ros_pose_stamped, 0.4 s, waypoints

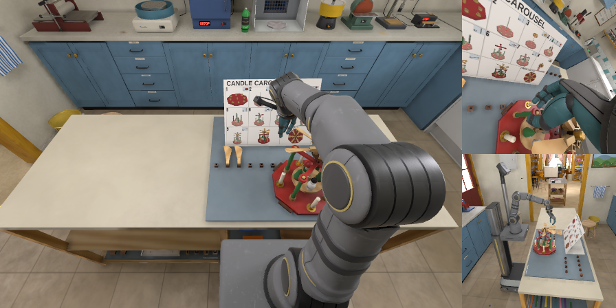R 482 -20 252, -15 7 -99, 72 -68 -16, 21, tips 12 22 104, 20 56 105, 6 56 105. Base. Head 0 52. Camera 15 159 722, 62 0 -78, 0 -100 0
pose: {position: {x: 0.4818, y: -0.0198, z: 0.2515}, orientation: {x: -0.914, y: -0.397, z: 0.054, w: 0.064}}
gripper: {position: 0.0215}
thumb: {thumb_x: 0.0121, thumb_y: 0.0223, thumb_z: 0.1040}
index: {index_x: 0.0199, index_y: 0.0563, index_z: 0.1052}
middle: {middle_x: 0.0059, middle_y: 0.0564, middle_z: 0.1049}
base: {forward: 0.0000, left: 0.0000, turn_left: 0.000}
head: {pan: 0.002, tilt: 0.901}

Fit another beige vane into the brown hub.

pose: {position: {x: 0.5134, y: 0.0865, z: 0.1394}, orientation: {x: -0.986, y: -0.157, z: 0.041, w: 0.025}}
gripper: {position: 0.0217}
thumb: {thumb_x: 0.0124, thumb_y: 0.0229, thumb_z: 0.1041}
index: {index_x: 0.0199, index_y: 0.0564, index_z: 0.1052}
middle: {middle_x: 0.0058, middle_y: 0.0565, middle_z: 0.1048}
base: {forward: 0.0000, left: 0.0002, turn_left: 0.000}
head: {pan: 0.000, tilt: 0.900}
